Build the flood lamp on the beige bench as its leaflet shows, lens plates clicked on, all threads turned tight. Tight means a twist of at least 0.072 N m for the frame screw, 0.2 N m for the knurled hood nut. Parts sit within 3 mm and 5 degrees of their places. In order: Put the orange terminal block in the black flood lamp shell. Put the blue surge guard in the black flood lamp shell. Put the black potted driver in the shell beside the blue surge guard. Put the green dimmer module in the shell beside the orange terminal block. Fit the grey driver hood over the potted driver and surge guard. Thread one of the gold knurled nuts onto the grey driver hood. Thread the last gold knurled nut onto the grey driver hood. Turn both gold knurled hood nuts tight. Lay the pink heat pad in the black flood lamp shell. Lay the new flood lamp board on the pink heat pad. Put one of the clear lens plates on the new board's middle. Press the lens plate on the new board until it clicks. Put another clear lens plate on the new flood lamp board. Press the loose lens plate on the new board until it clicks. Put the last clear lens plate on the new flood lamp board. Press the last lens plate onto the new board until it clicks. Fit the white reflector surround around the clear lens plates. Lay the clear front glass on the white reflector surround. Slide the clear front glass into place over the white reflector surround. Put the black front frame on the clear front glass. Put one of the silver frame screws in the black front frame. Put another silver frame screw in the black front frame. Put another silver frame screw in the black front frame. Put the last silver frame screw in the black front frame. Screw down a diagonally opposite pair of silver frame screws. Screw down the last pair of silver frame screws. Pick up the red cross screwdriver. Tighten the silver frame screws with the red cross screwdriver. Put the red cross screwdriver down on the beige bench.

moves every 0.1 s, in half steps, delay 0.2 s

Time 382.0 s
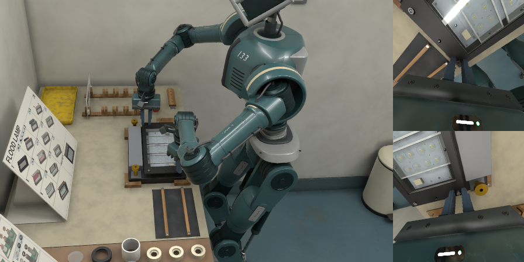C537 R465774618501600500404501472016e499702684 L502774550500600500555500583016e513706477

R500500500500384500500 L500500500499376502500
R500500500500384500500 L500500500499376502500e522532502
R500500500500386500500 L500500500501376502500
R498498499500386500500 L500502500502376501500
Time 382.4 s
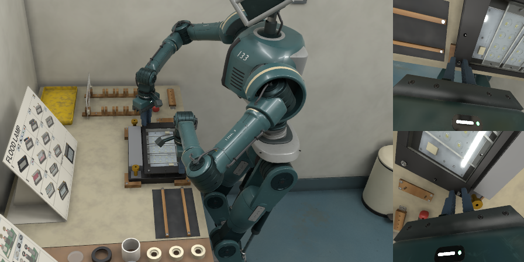C537 R465774618500600500456500410016e497699684 L502774551500600500470500595016e518714477

R500500500502384501500 L500502500500376500500
R500500500502384501500 L500500500500384500500e521532507
R500500500500384500500 L500500500499426502500
R500500500500392500500e492482498 L500500500500470500500
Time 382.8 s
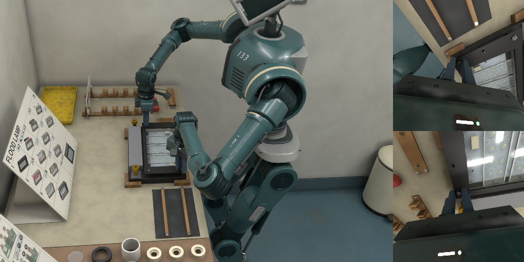C537 R465774618500600500536500407016e496696683 L502774551500600500407500537016e524721478

R500500500500430500500 L500500500500496500500
hold
R501500498500496500500
hold
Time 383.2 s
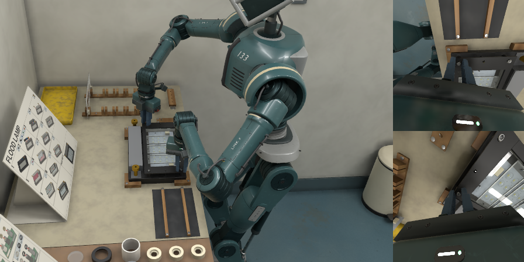C537 R465774619500600500584500445016e495694683 L502774550500600500401500515016e524722478

R500500500500500500484 L500500500500500500484
hold
hold
hold
